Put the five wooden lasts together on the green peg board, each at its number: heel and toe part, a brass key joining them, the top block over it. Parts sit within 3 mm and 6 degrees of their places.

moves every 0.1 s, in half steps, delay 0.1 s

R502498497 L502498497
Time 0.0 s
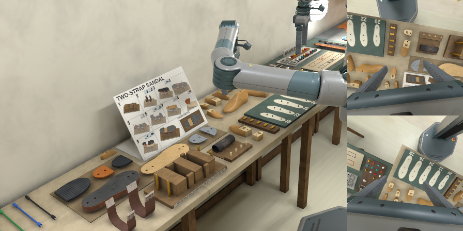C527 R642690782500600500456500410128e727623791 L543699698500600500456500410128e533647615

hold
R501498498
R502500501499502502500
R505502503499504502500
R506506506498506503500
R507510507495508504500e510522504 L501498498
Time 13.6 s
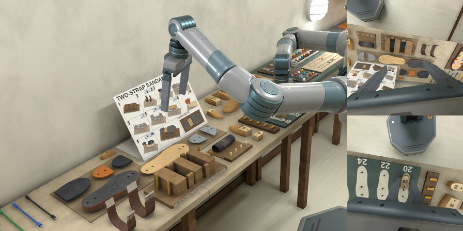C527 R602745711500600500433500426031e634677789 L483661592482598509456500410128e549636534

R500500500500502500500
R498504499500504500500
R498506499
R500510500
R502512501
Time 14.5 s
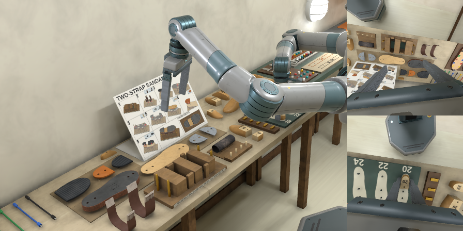C527 R602748710500600500431500427031e634680789 L483661592482598509456500410128e549636534

hold
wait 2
R502502501500500500512
hold
hold
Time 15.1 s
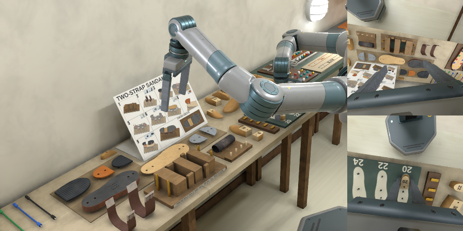C527 R602748710500600500431500427042e634680789 L483661592482598509456500410128e549636534

hold
R503490499
R502476501
R500446500
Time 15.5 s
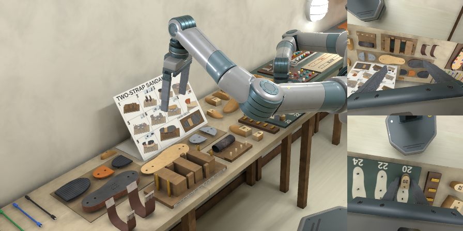C527 R602748710500600500431500427043e634680788 L483661592482598509456500410128e549636534

R498414503
R487394506
R467392512
R438412521500500500503
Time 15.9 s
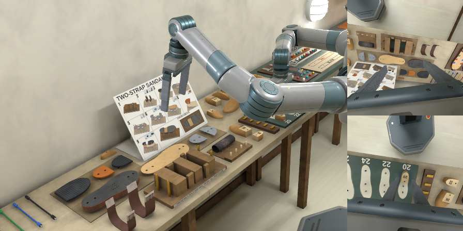C527 R601736711500600500431500427043e633672789 L483661592482598509456500410128e549636534

R408442531e482456491
R379470540500500500504
R354488551
R336496556501500503503
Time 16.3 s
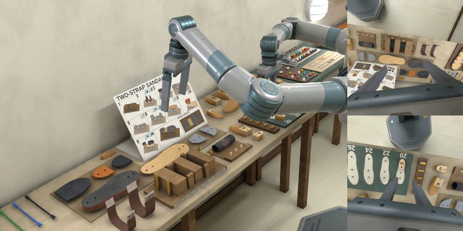C527 R586724715501600500431500427050e630663788 L483661592482598509456500410128e549636535

R328500558501500503500
R330502559
R335504558
R353514552
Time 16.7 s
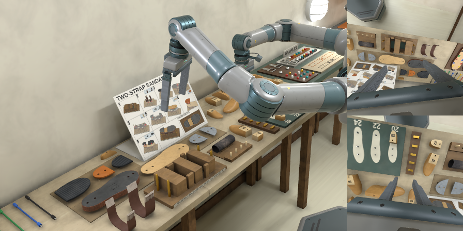C527 R556723725501600499431500427053e620663780 L483661592482598509456500410128e549636535

R374530545
R406550534
R436568524
R464568516
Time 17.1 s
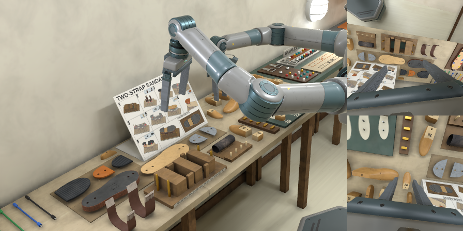C527 R533728733501600499431500427053e609665770 L483661592482598509456500410128e549636534

R485554509
R495532504
R502516501
hold
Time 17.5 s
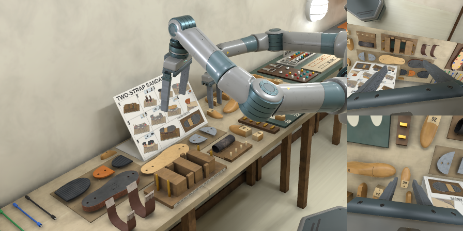C527 R528738735501600500431500427053e607670767 L483661593482598509456500410128e549636535

hold
hold
R503522499
R502544497
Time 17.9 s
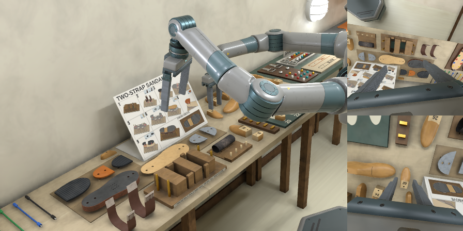C527 R528739735500600500431500427053e607671767 L483661592482598509456500410128e549636534

R502562497
R503562499
R502544501
R503524502
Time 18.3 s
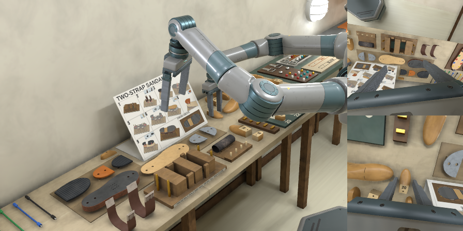C527 R528749734500600500431500427053e607675766 L483661592482598509456500410128e549636534

R502508501
R503500499500500500460
R503498499500500500460
R503498499500500500490
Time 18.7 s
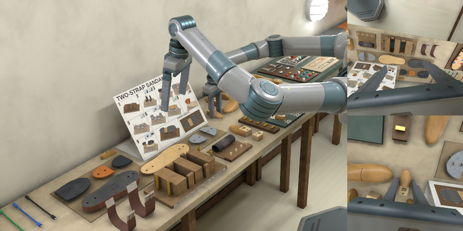C527 R528751734500600500431500427041e607677766 L483661592482598509456500410128e549636534

R502498501500500500490
R502496501500500500490
R502482501
R503462499
R503428499
R504402500500502500500
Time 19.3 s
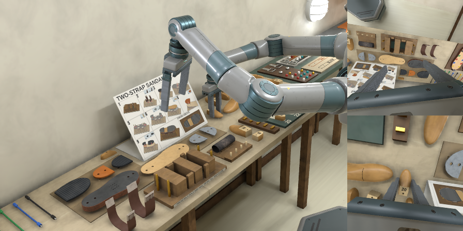C527 R527749734500600500431500427041e607676766 L483661592482598509456500410128e549636534

R507398500500508500500
R510414499500518500500
R517446499500534500500
R525472497500552500500
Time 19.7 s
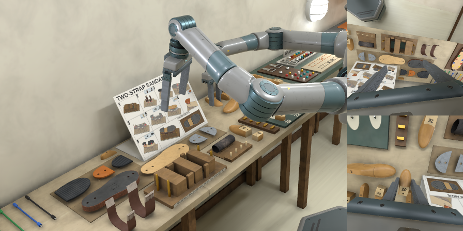C527 R528733734500600500428500430041e607667767 L483661592482598509456500410128e549636534

R536490494500574500500
R546496493500590500500
R557498491500598500500
R566498489500602500500e534504533
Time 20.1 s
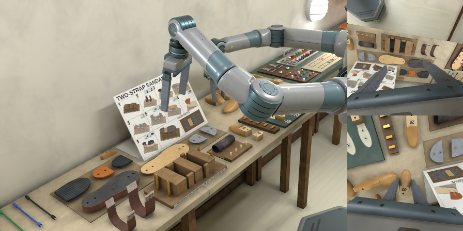C527 R533730733500600501407500464041e610666771 L483661592482598509456500410128e549636535

R577498486498604499500e538502537
R585498484497606501500
R596502482498606499500
R601496480500604500500
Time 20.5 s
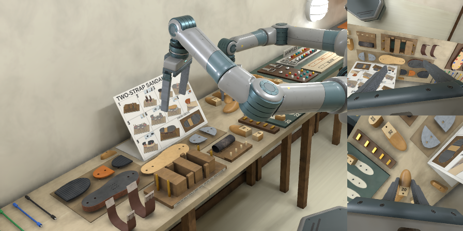C527 R546730731500600501403500526041e617667778 L483661592482598509456500410128e549636534

R607496479498604499500
R609498480498604499500
R603500481498606499500
R595500483498606499500
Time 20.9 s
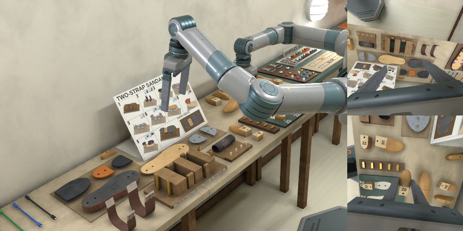C527 R563729727499600500438499578041e626668785 L483661592482598509456500410128e549636535

R585498484498606499500
R577498486499604497500
R566498489499604497500
R557500491501600498500
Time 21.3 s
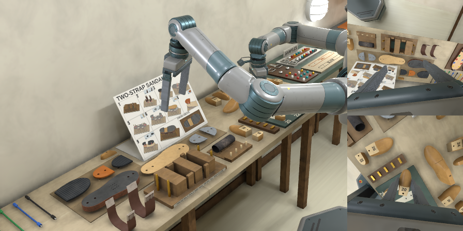C527 R579729724499600500497500600041e633669790 L483661592482598509456500410128e548636535

R545500492500590500500
R536506494500576500500
R526522495500556500500e510510504
R518540497500536500500
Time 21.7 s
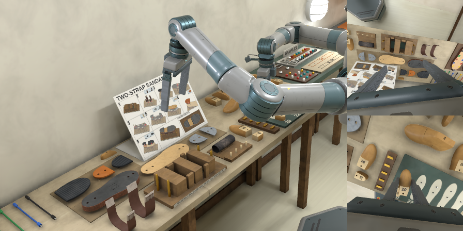C527 R587730723500600500551500586041e637670791 L483661592482598509456500410128e548636535

R510558499500518500500
R504566500
R502558501
R503542499
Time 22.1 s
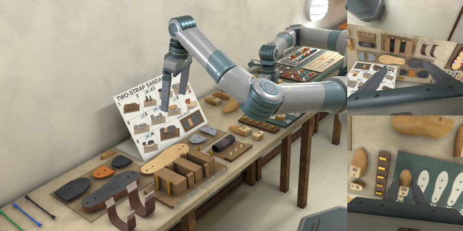C527 R589739723500600500564499577041e638675792 L483661592482598509456500410128e549636534

R503520499
hold
hold
hold
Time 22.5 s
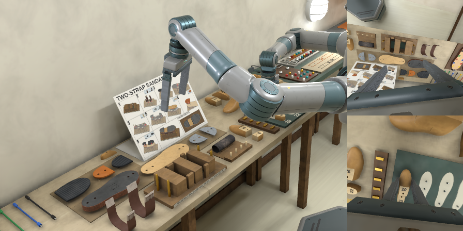C527 R589744722500600501564500577041e639679791 L483661592482598509456500410128e549636534

R506500499
R508502495
R510502492500502500500
R511502490
R509504494
